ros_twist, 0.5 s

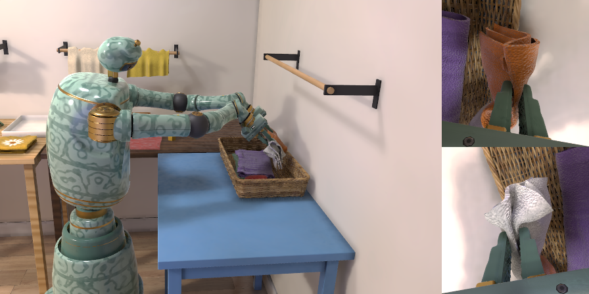R 743 14 160, 74 -13 -66, -64 13 -75, 12. L 779 163 159, 74 -15 -65, 64 -13 76, 10. Base. Camera 246 -1609 715, 16 93 -33, 99 -16 4

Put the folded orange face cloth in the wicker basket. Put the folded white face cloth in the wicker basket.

right_twist: {linear: {x: -0.040, y: 0.007, z: -0.041}, angular: {x: 0.03, y: 0.19, z: 0.00}}
right_gripper: {position: 0.007}
left_twist: {linear: {x: -0.039, y: 0.007, z: -0.043}, angular: {x: 0.03, y: 0.19, z: 0.00}}
left_gripper: {position: 0.006}
cmd_vel: {linear: {x: 0.000, y: 0.000}, angular: {z: 0.000}}
